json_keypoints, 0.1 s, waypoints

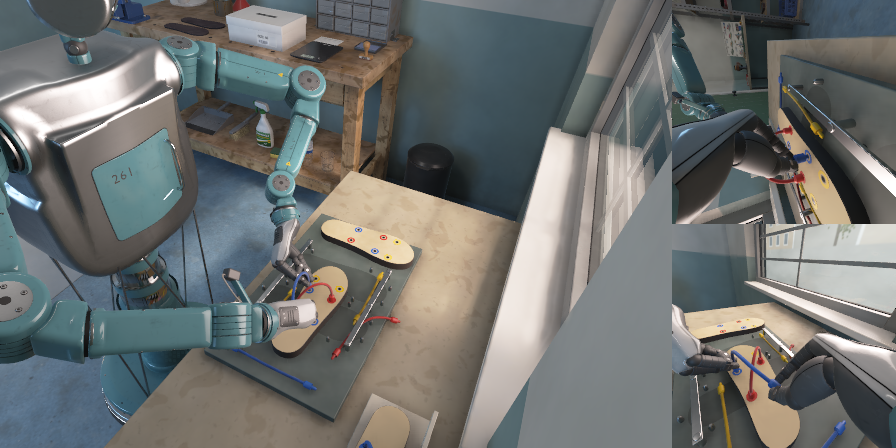R 545 -47 114, -33 48 -81, 82 57 0, 2, tips 15 33 125, 17 55 126, 7 45 63. L 504 72 75, 73 0 -68, 0 100 -1, 0, tips 15 -38 126, 16 -54 126, 7 -44 66. Base. Camera 841 -498 817, -32 68 -65, 89 45 3
{"right": {"points": [585.2, -104.9, 210.9, 536.0, -53.2, 113.8, 554.4, -40.4, 113.9], "thumb": [15.2, 32.9, 124.8], "index": [16.5, 55.4, 126.1], "middle": [6.6, 45.4, 62.7]}, "left": {"points": [416.4, 71.9, 156.7, 503.8, 81.6, 74.5, 503.9, 61.6, 74.6], "thumb": [15.5, -38.5, 125.8], "index": [16.3, -54.0, 126.3], "middle": [6.8, -43.9, 65.9]}, "base": [0.0, 0.0, 0.000]}

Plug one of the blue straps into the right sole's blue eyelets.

{"right": {"points": [585.3, -104.5, 211.0, 537.1, -52.2, 113.8, 553.5, -40.7, 113.9], "thumb": [17.2, 43.0, 122.0], "index": [18.1, 46.5, 122.7], "middle": [6.6, 45.4, 62.6]}, "left": {"points": [448.2, 72.8, 170.0, 507.3, 83.4, 65.6, 507.5, 62.9, 65.6], "thumb": [16.3, -50.4, 122.1], "index": [18.1, -43.0, 123.2], "middle": [6.8, -43.8, 68.3]}, "base": [-0.1, -0.3, 0.000]}
